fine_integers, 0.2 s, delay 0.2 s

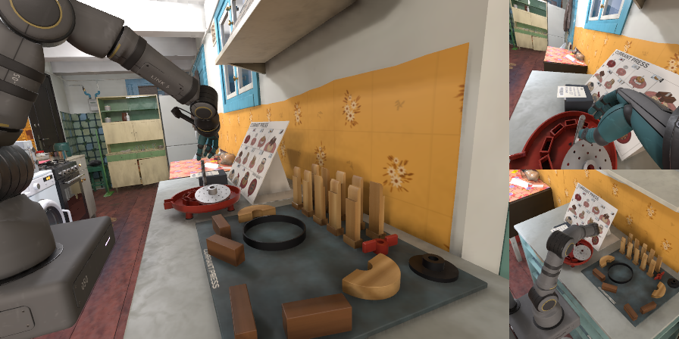R 432 290 181, -34 38 -86, 67 74 7, 30, tips 13 19 105, 18 60 106, 3 62 105. Base. Camera 353 -484 282, 29 93 -20, 95 -31 -8
43231,29002,18112,-9247,-24800,-3424,3020,1261,1853,10501,1805,6046,10593,275,6220,10543,0,0,0

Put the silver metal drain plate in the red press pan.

43923,24724,14852,-9282,-24033,-5481,4598,1303,948,10417,1793,6822,10490,308,6878,10542,17,6,3
